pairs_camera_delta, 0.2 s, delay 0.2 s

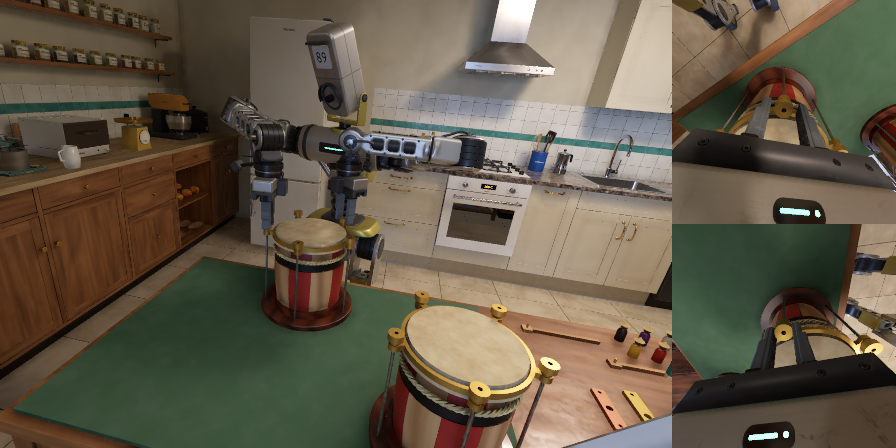R -170 -4 884, -8 93 36, 8 -35 93, 23. L 23 -19 970, -8 93 35, 57 34 -75, 36. Base. Camera 572, 8 -93 -36

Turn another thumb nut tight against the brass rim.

R: position x=+0 y=+0 z=+0 rotation rx=+0.0 ry=+0.2 rz=+0.1 grip=-23 | L: position x=+1 y=-15 z=-6 rotation rx=+1.4 ry=-15.2 rz=-5.9 grip=+4 | base forward=+0 left=+0 turn_left=+0.0
